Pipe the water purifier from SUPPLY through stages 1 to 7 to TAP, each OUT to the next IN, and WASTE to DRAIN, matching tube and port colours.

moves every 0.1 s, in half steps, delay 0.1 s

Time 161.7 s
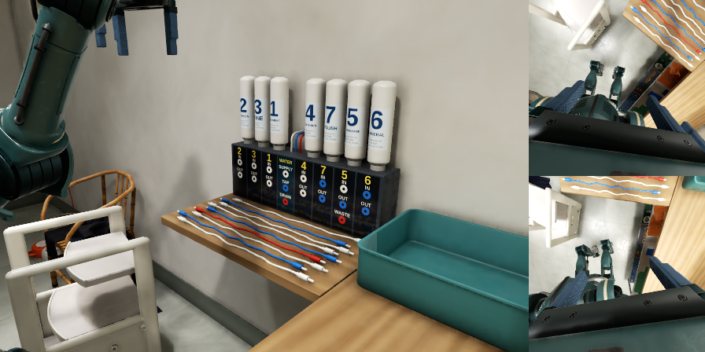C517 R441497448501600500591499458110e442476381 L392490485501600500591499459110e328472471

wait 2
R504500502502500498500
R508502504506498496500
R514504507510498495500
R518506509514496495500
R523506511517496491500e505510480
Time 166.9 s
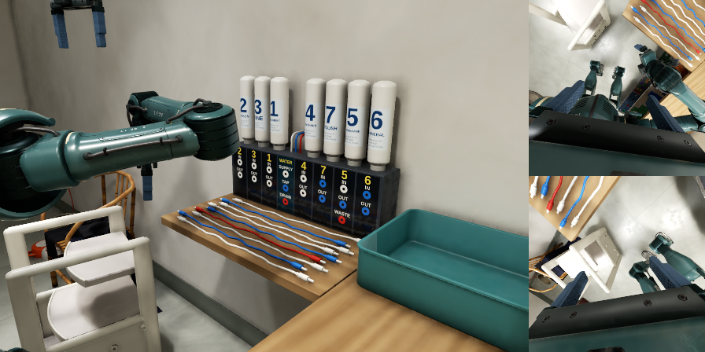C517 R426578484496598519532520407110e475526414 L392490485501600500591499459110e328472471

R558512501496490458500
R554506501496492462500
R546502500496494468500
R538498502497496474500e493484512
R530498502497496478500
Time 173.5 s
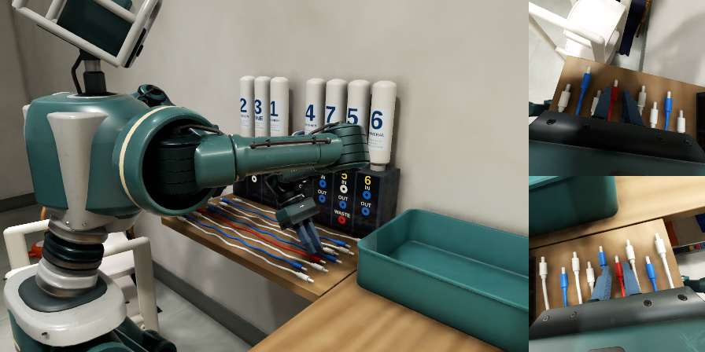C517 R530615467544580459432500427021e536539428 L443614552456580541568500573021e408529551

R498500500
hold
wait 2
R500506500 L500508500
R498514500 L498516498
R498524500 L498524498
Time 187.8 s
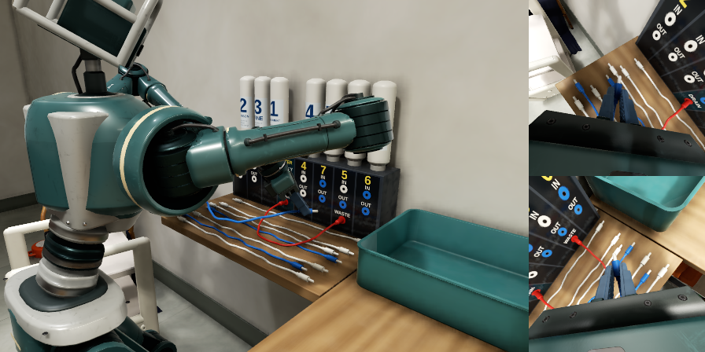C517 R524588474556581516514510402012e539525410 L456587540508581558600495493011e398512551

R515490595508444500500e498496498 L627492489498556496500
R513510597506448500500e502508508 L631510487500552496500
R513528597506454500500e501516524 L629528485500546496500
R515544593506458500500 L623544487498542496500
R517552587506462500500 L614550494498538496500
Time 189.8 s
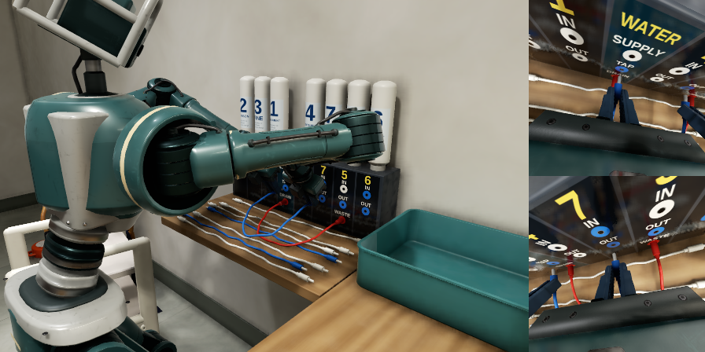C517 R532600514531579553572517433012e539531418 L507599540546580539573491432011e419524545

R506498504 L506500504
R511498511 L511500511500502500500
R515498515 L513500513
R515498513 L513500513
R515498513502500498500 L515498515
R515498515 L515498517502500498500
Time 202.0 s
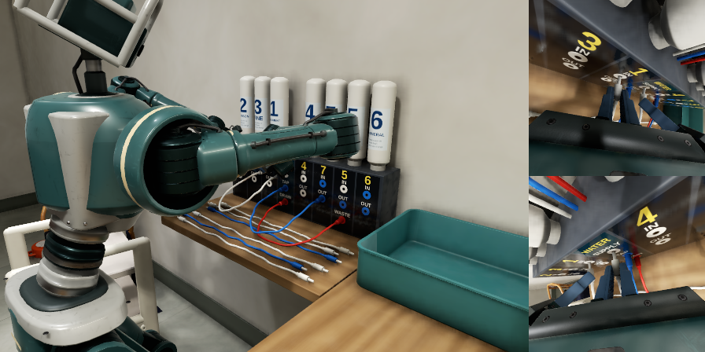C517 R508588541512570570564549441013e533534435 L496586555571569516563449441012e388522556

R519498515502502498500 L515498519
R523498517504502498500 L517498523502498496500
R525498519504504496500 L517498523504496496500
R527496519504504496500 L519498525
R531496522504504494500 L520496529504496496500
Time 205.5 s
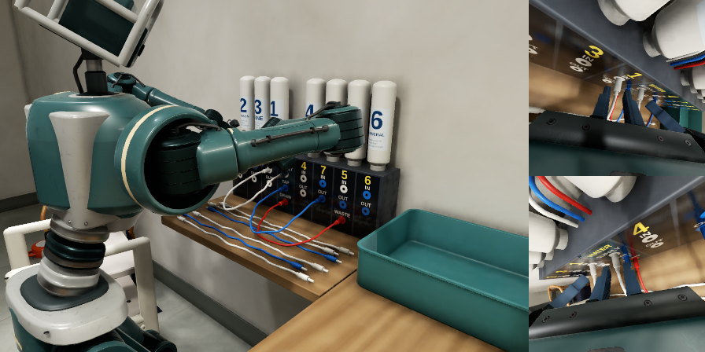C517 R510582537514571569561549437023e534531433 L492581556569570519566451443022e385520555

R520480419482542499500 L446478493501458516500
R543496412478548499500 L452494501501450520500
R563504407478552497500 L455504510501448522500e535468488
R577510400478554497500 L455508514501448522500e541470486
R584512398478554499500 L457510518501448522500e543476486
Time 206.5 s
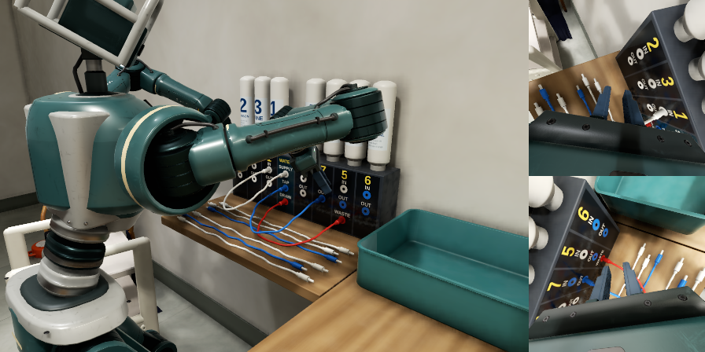C517 R541581488554584508486518403023e538521415 L467580560504584554596482521022e396508550

R554542433480548497500 L473544511501456518500
R536562460482542497500 L483568509501458516500
R521580483484538497500 L494588506501462516500
R510588497486532499500 L502596504501468514500
R504588502490526499500 L504594504501474510500
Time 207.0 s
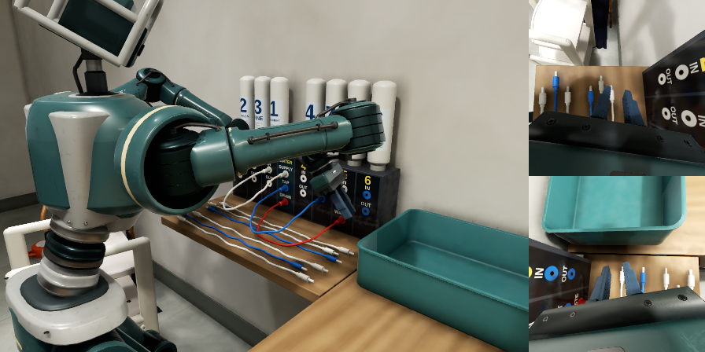C517 R552596475552581473449503414023e539527418 L462597562470582549583496556022e411516548

R500576506494518498500 L502580502500482506500
R496560506496510498500 L500562500500492504500
R496538506 L500540500
R496520504 L500520500
L502506500500500498500e500510502
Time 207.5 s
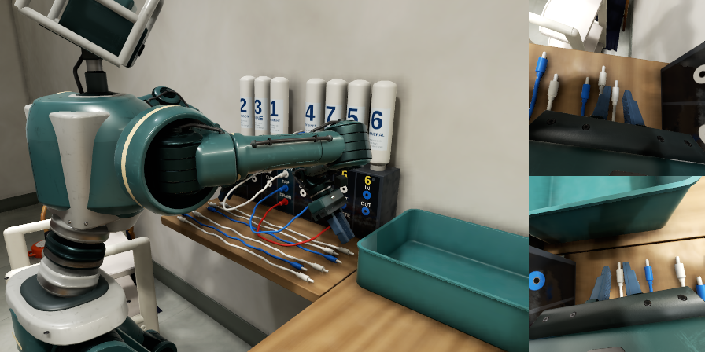C517 R552612476549579463440500420023e536538429 L462614563461580546576500565022e420531546

Le494514506
L502500498
R500500502
hold
hold
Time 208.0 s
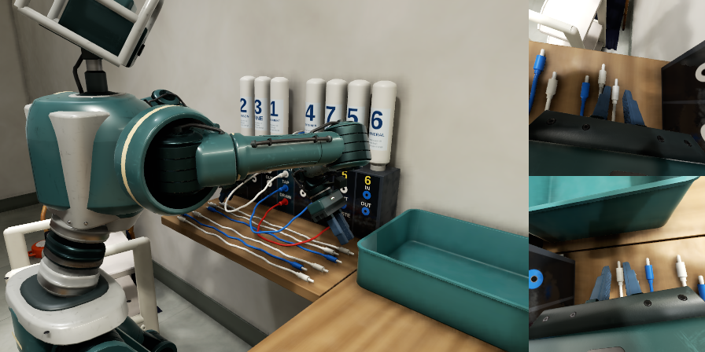C517 R552613477549579464440500420023e536538429 L462614562461580546576499565022e420532547

R498502500
R496510504 L500504500
R492520508 L500510500
R491530510 L500520500500498500500
R494534508 L500526500
R498528504 L500524500
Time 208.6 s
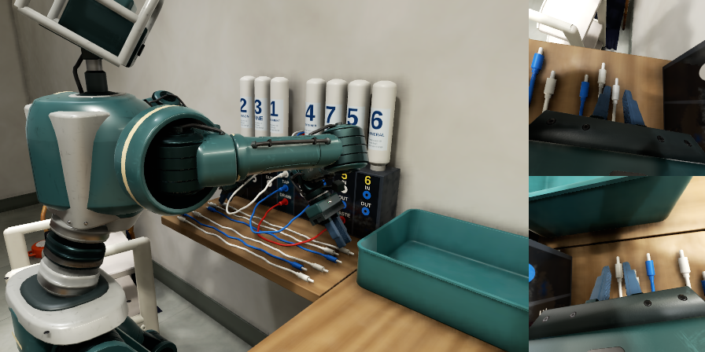C517 R550616478549579464440500420023e535540431 L462616562461580546576499565022e420534547

R500516502 L502516500
R500508500
hold
R500502498498500500478 L500502500500500500478
hold
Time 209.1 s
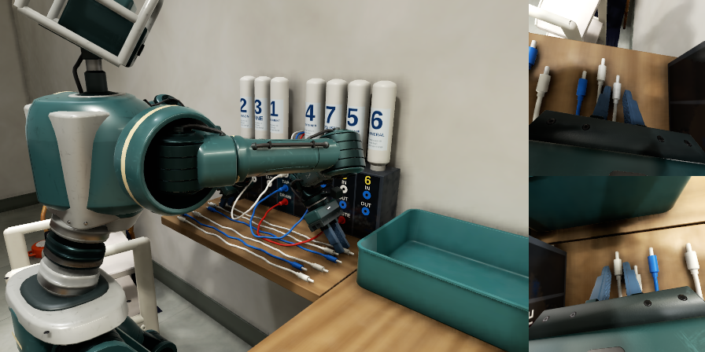C517 R550620479549579464440500420022e535543432 L462619562461580545575499566022e421536546

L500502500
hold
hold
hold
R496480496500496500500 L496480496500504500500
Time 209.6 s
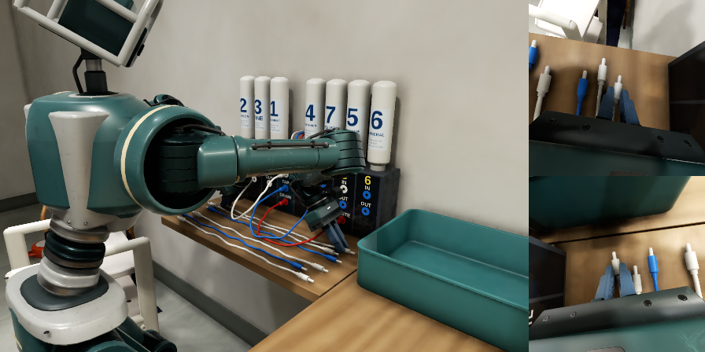C517 R550620478549579464440500420011e535543432 L462619562461580545575499566012e421536546

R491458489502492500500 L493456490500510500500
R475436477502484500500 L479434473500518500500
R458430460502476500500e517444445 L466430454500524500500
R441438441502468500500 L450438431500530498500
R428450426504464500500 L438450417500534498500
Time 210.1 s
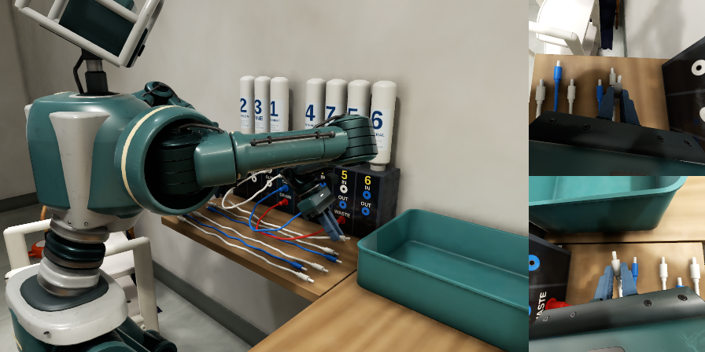C517 R541606470554580475455502410014e538532420 L456605553471581552586498551012e412523549

R428454428504462500500 L442454415500538498500
R437452443504460500500 L460450424500542500500
R463440476504454502500 L497438444500546500500
R490428507506450502500 L536428464500550498500
R510424535506446500500 L569426478498552498500
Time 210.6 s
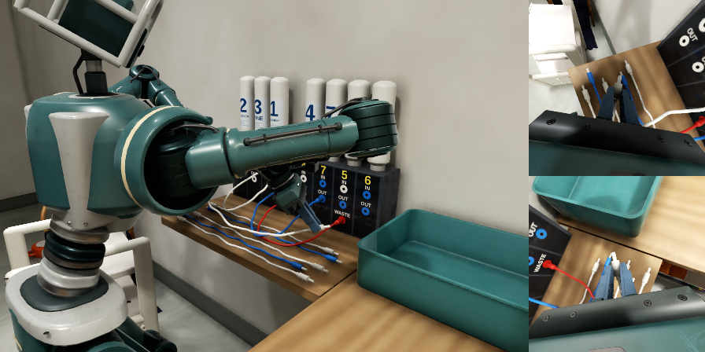C517 R529591460558581501493506400012e540524401 L451590535496581559599496513012e405511549

R519432551508446500500 L591434483498554496500e503460480
R527450566508446500500 L613452484500554496500
R530468572508448500500 L627468481500552496500
R532480574506450500500e497498484 L636482475500550496500
R530488574506454500500 L638490473500546496500
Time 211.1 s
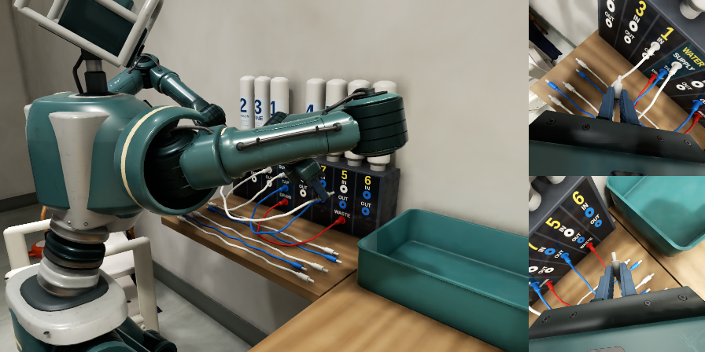C517 R535579477549581532539512409012e538521391 L480578530525580554594494466012e412506543

R528494574508458500500 L636498471498542496500
R526502571506462500500 L632506471498538496500
R527510566506468500500 L617524478500534496500
R523518559504472500500 L599546487500528496500
R522530547504478500500 L570572502498522498500
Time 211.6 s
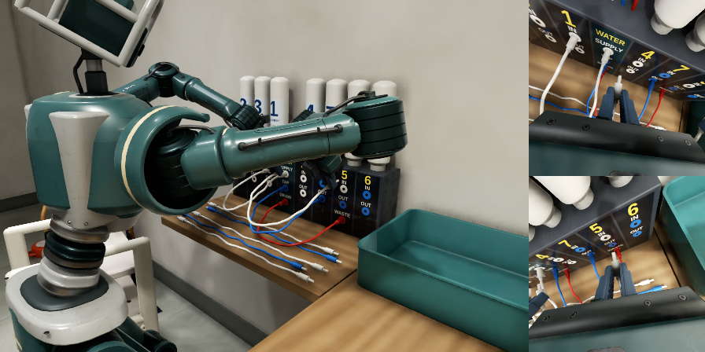C517 R542580494535579550566516427012e539523395 L512582525543580543578492438012e428515537

R518536537502484500500 L546586510498516498500
R513534525 L527576513500508498500
R509524517500496498500e501502518 L517558511
R505514510 L510534507500502500500
R504504504502500500500 L502516504
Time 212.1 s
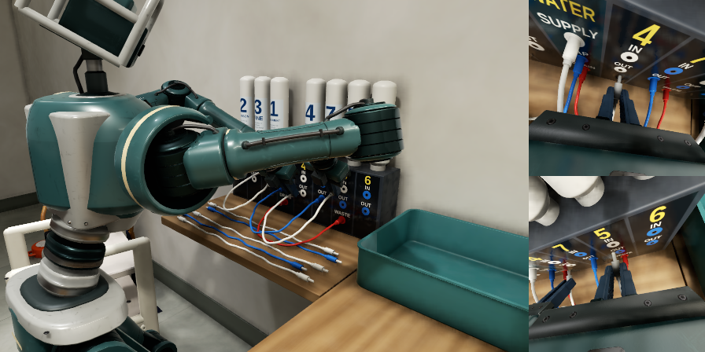C517 R546587501532579553572516433012e540526400 L520598527546579539573491432012e433526536

L500504502
R500500500 L500502502
hold
hold
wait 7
R502500502492498508500
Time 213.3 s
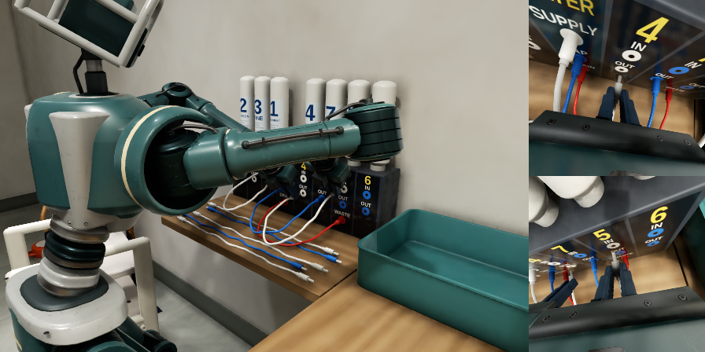C517 R546588501532578554572517433012e540526400 L520599528546579539573491432012e433526536

R502502502483496515500
R502500502477494521500
R500500500477494523500 L502500500
R500498502481496519500
R500500500485496515500 L500500500
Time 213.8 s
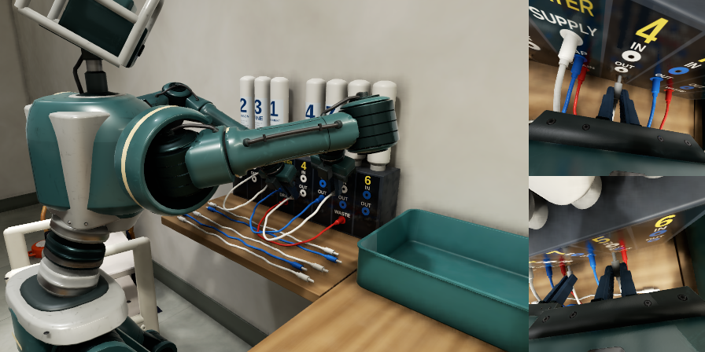C517 R546588502516591539572517433012e540524406 L520599528546579539573491432012e433526536

R500500500
hold
hold
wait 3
R506500504 L504500504
R512502509498500502500 L509500511
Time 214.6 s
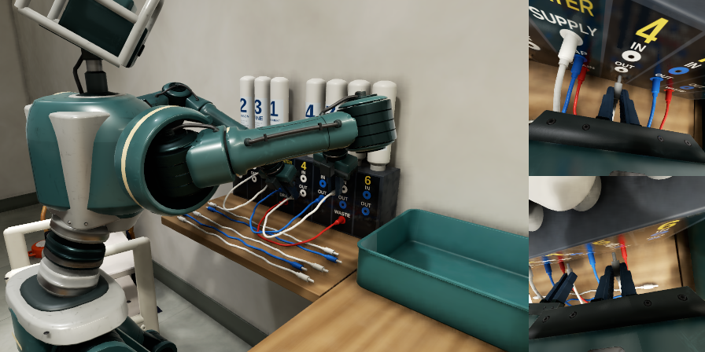C517 R546588502512592536572517433012e539524407 L520599528546579539573491432012e433526536

R513502513 L513500513
R513500515500500500500 L513500515
R513498515502500498500 L513498515500500498500
R513498515502502498500 L513498517502500498500
R517498517504502496500 L515498521502500496500
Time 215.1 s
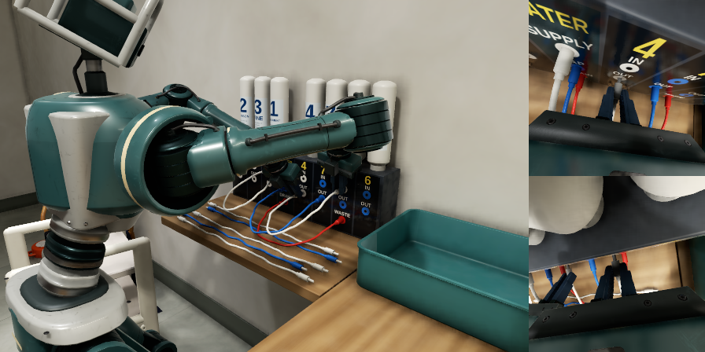C517 R550588505512593535572517433012e539525411 L523598531547579539573491432012e434528536

R519498519 L517498525504500496500
R519498519 L517498527
R523498521506502496500 L518498529506498494500
R525498521506502494500 L518498529
R525496521506502492500 L518496531506498494500
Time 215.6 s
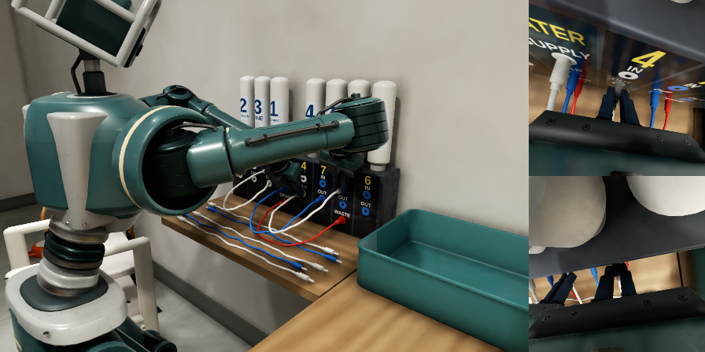C517 R551588506512593536572517433012e539525413 L525599533547579539572491431012e434529535

R527496523508502492500 L522496535506498494500
R531496528 L524496537
R532496530510502493500 L526494541508498492500
hold
R521496519508502494500 L518496529504500494500e500490498
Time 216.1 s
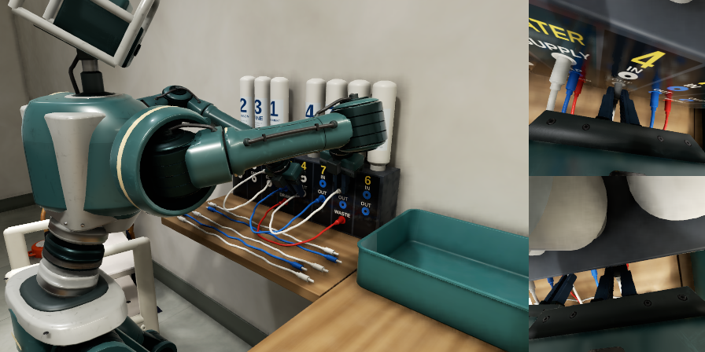C517 R551588507512593535572517433013e539526414 L525599533547579540572491431012e434529535

R510498509504502496500e498488492 L509498517502500496500e500488500
R500498500502500498500 L502498506500500500500e498494502
R494498496500500500500 L496500498
R492500494 L494500496500500500500
hold
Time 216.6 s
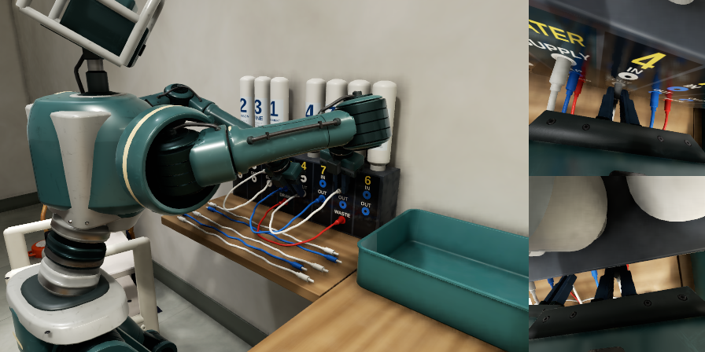C517 R551588507512593536572517432012e539524413 L525599533547579539572491431012e434527536

hold
R498498498500500500500 L498498498500500500500 B500500500
L498498498
hold
hold
R500498500
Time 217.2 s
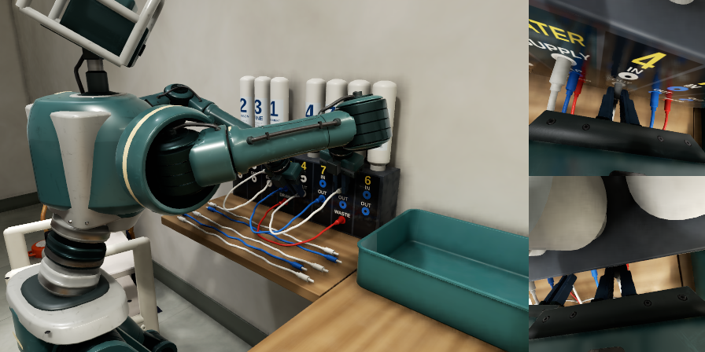C517 R551588507512592536572517433012e539524413 L525599533547579539572491431012e434527536

hold
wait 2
R498498498500500500510 L500498498500500500510
hold
L498500500
L498500500
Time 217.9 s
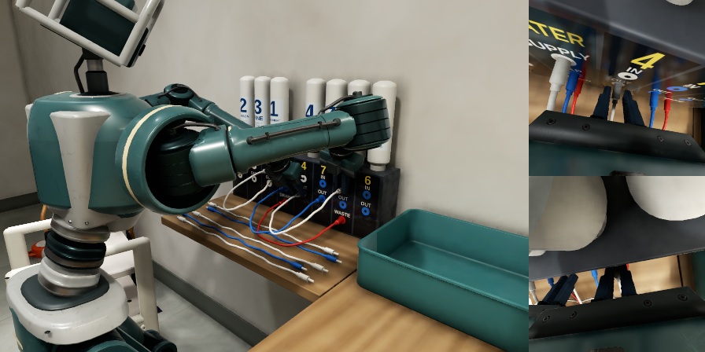C517 R551588507512592536572517433012e539524413 L525598533547579539572491431022e434527536

hold
R500500500
hold
R492490492 L492488494500498502500
R481472475498502500500 L479468485500496502500
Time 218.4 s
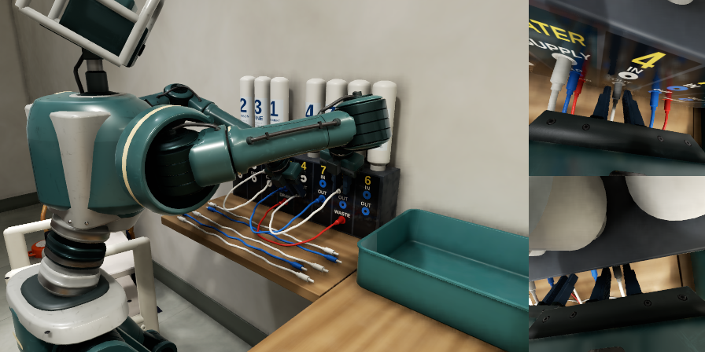C517 R551588507512592536572517433022e539524413 L525598533547579539572491431022e434527536

R474458463498512498500 L461440480500486500500
R472454454496524496497 L445418485500476502500
R474462453494538494500 L430416500500462504500
R480478453494548492500 L415432520500450504500
R490496453493554490500 L402460539500444504500
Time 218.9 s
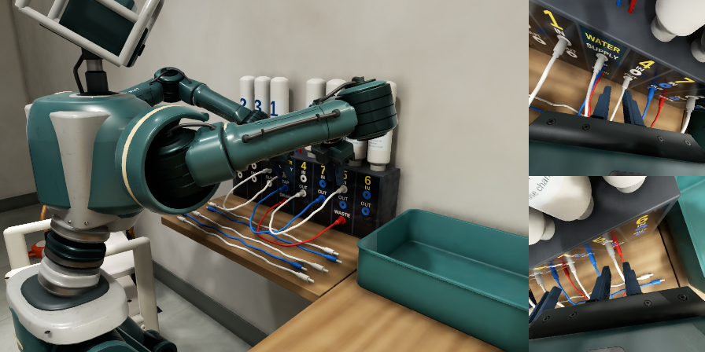C517 R545578496523593530557512419022e539518405 L511581530537580547585492448022e429516537

R500506454493558488500 L393486556500442504500
R505510452493558488500e493480516 L386502566502442504500
R505512452493558488500e493482518 L382508568502440506500
R505512450493558490500e493486522 L382510566500440506500
R503512450493558490500 L382512566500442504500
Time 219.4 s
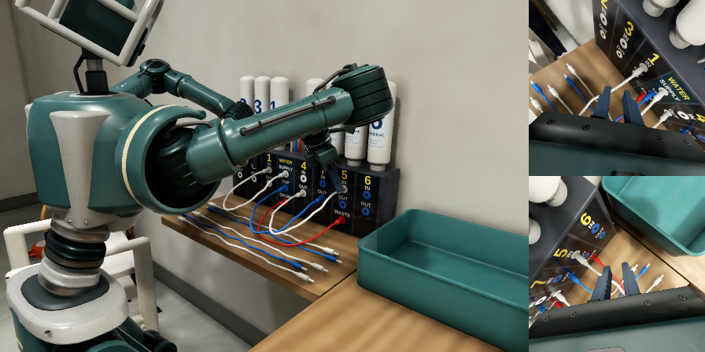C517 R545580482545589504505502400019e536512408 L480579546503581559600495502022e415510544

R503512450493558488500 L382514564500442504500e442500527
R503514452493556488500 L387516560500442504500
R504528458493554490500 L407530551500444504500
R504544470493550490500 L432550538500448504500
R507564482495546490500 L461576524500454506500
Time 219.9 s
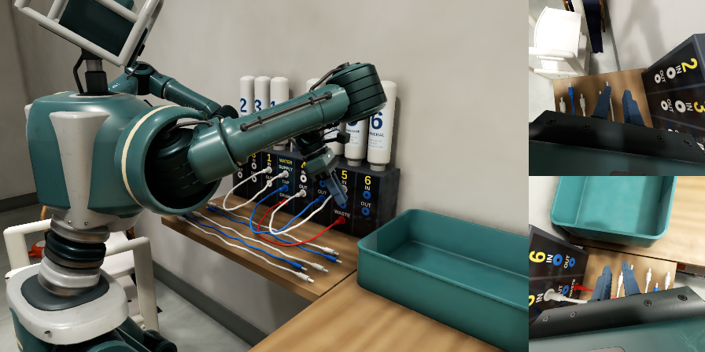C517 R546585471549584478461499408019e536512413 L455584559475581553588497547022e403511550

R506578492494542492500 L485594513500458504500
R502582502496536494500 L500598506502466502500
R493580512496528494500 L504592502500474502500
R485566517498518496500 L502574500500484500500
R479550521 L500554500500492500500
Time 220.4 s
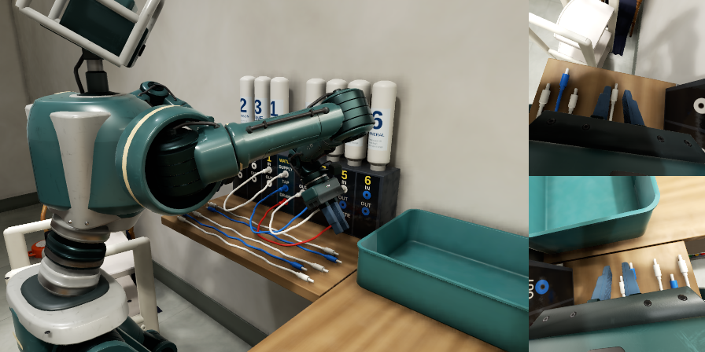C517 R546606472545579458432499426019e535526430 L452609562456580541568500573022e412529551

R481530517 L500532502
R489516511 L502516500
R496506506 L502506500
R498502502500500500500
hold
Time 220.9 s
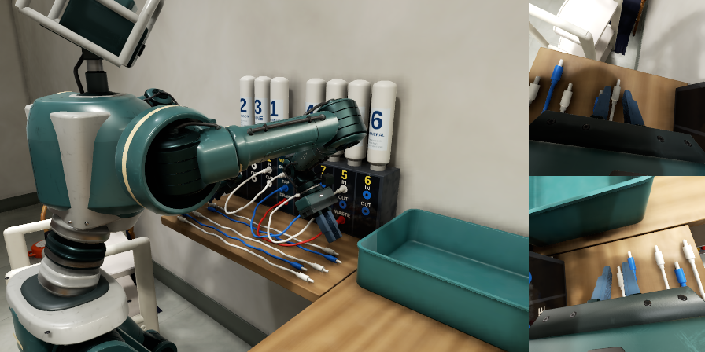C517 R543610474544580459432500427019e534528434 L452614562456580541568500574022e413532551

hold
R500500502
L500500498
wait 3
R496508504 L500502502
R489518509 L500504502
R485526513 L500508500
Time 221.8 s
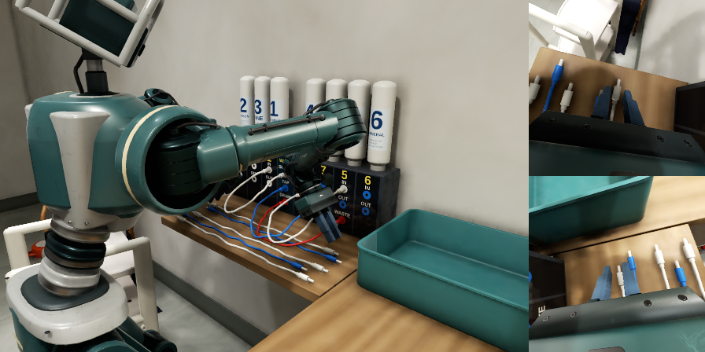C517 R543611475544580459432500427019e534529434 L452614562456580541568500573022e413532551

R485532513 L500512500
R489534509 L500518500
R494534506 L500524500
R498524504 L500522500
R500514502 L500514500
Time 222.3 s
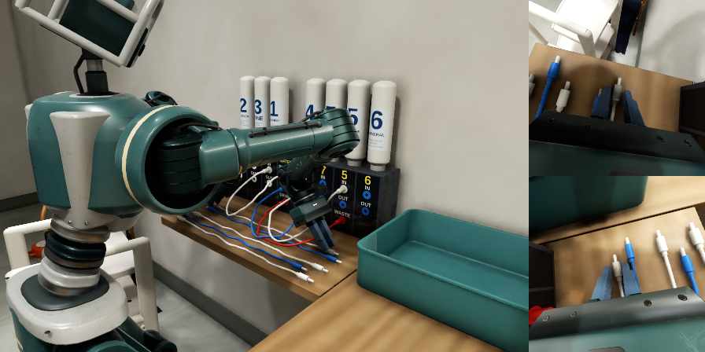C517 R540619477544579459432500427019e532534439 L452618562456580541568500574022e414534550

hold
hold
hold
R500502500500500500481 L500502500500500500478
hold
hold
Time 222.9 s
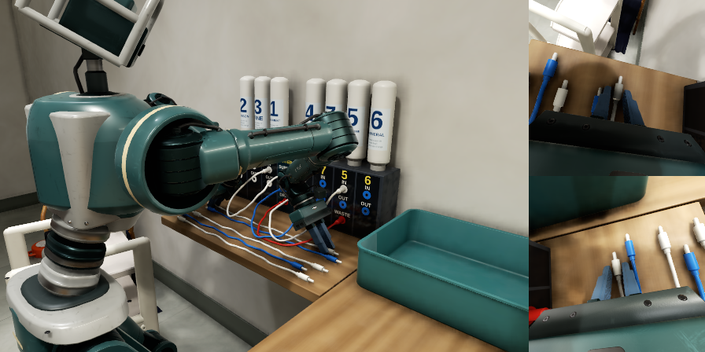C517 R539620477544579459432500427015e532535439 L452619562456580541568499574014e414535550

R502502500
hold
hold
hold
hold
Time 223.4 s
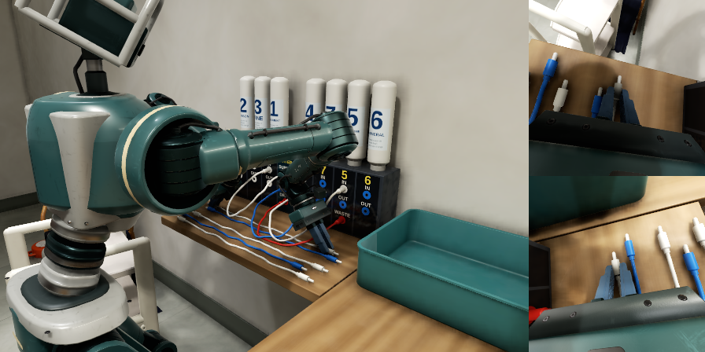C517 R539620478544580459432500427012e532535439 L452619562456580541568499573012e414535550

R498480498500496500500 L496480498500506500500
R490458491500490500500e505464486 L490458491500512500500
R473434481500480500500e507444474 L479434477500520498500e468442508
R456428468500470500500 L464426460500528498500
R436432453502462500500 L449432441500538498500
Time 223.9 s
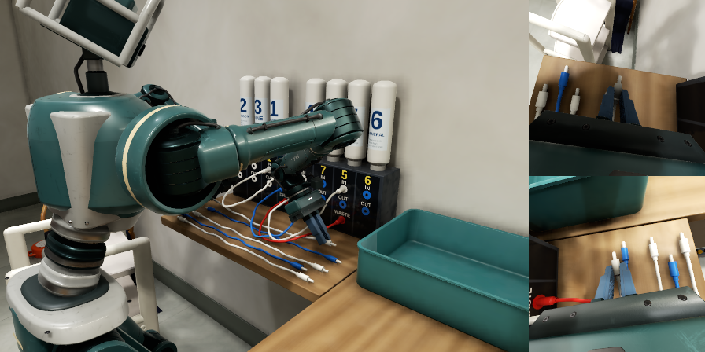C517 R534609474550580466443501418012e533525434 L448608557464580547578498563012e408525552

R425442446502456500500 L442442431500546498500
R430444462502450500500 L453442439500550498500
R445440489502448500500 L474438459500552498500
R463432524502446500500 L505432484500552498500
R477428555502446502500 L530426504500554498500
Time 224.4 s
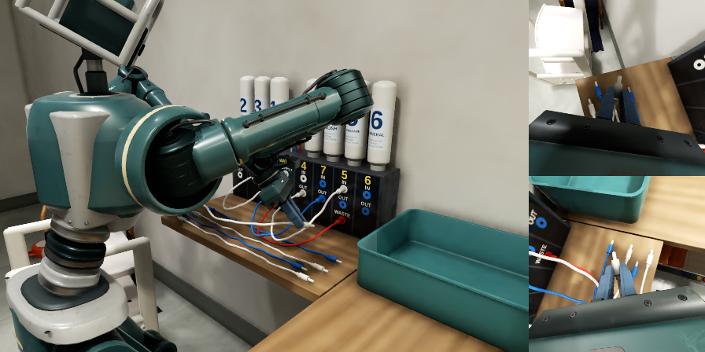C517 R519594467559580490480503402012e534515426 L439593544487581558596496527012e396514553

R482434581502444502500e482456497 L551432517500556498500
R483446599502444500500 L563446523500556498500
R480462617504444500500 L575464530500556496500e468488496
R479478627504442500500 L582478532498556496500
R487490629504442500500 L586490537500556496500
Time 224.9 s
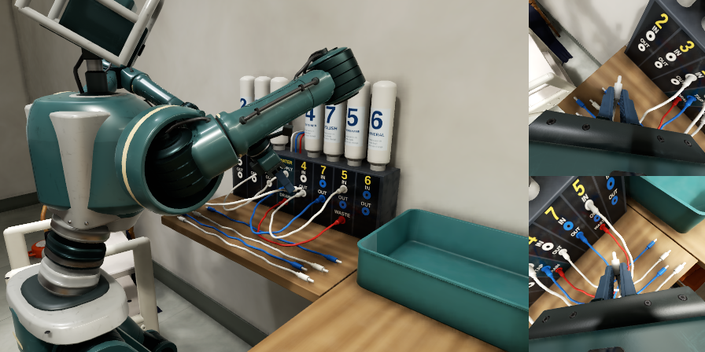C517 R514580492555581521530505405012e530506427 L454579550519580556597493477012e384507551

R499496628506444500500 L586500543500556496500
R512508611506450500500 L578522544500550496500
R521522589504458500500 L570544544500542496500
R525534563502470500500e505528512 L552570537500532498500
R524538543502480502500e505526510 L537584528500522500500
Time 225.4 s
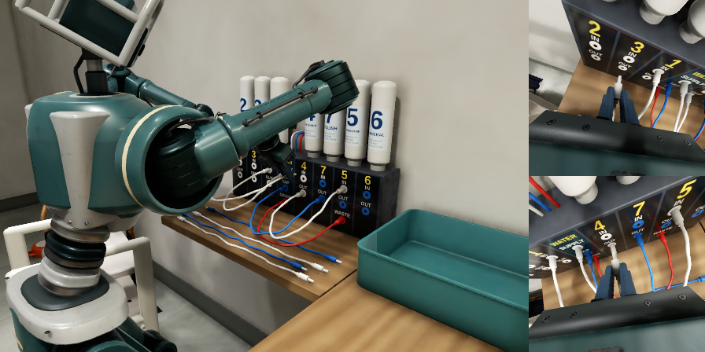C517 R516583521539580546569507428012e529512435 L476586562544579542576491436012e384515555

R517534525502490502500 L523576517500510500500
R513526515500496500500 L516558509498504500500
R508516508 L508534504
L504516502
L502504500e496516504
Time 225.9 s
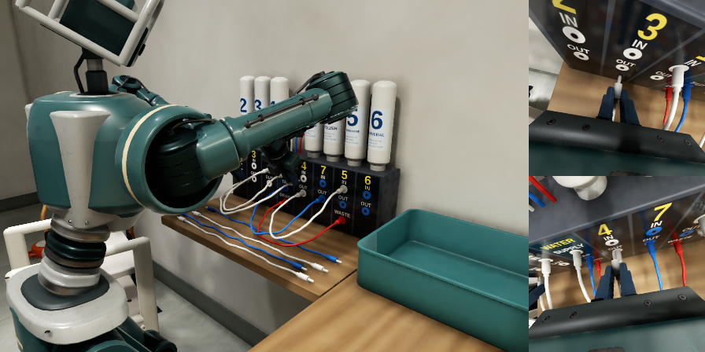C517 R519588526537580548573507432012e530516437 L479599565546580539573491432012e388522556

R502500500 Le494518504
hold
R502500502
hold
L500500502
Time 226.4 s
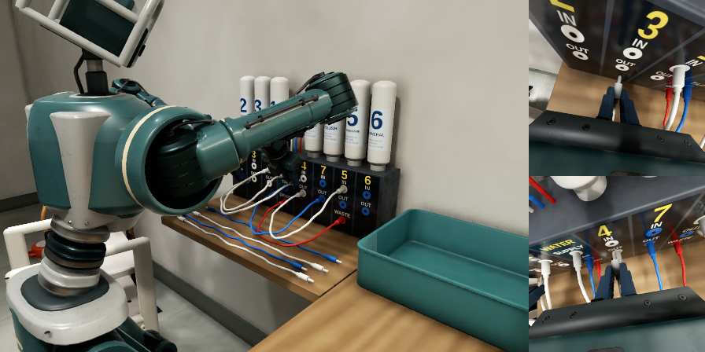C517 R519588526537580548573507432012e530516437 L480599565546580539573491432012e388524556

hold
hold
R504498504 L506500506
R509496511 L511500511502502498500
R513496515 L515500513
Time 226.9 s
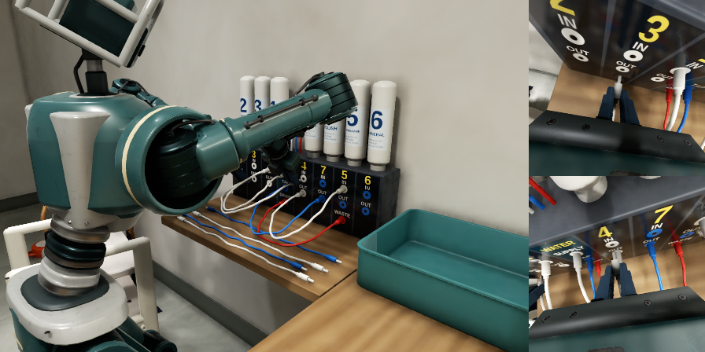C517 R520588526537580548573507432012e530516437 L480599566546580539573491432012e388524556

R515498515 L515500515
R515498515502500500500 L515498517
R517498515504500498500 L513498517502500498500
R517498517 L515498519
R521498521504500496500 L519498525504498496500
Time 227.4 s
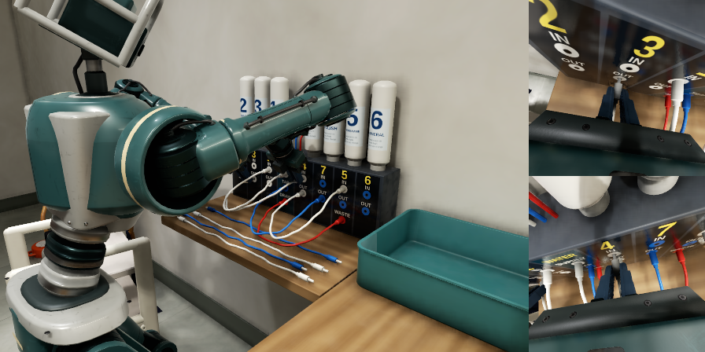C517 R523588529537580548573508432012e529517438 L483599568547579539572491431012e390525556

R525498521 L521498527
R525498521506500494500 L521496527506498494500
R527496525 L522496531
R531496528 L526494533506498492500
R532496530508500494500 L528494538
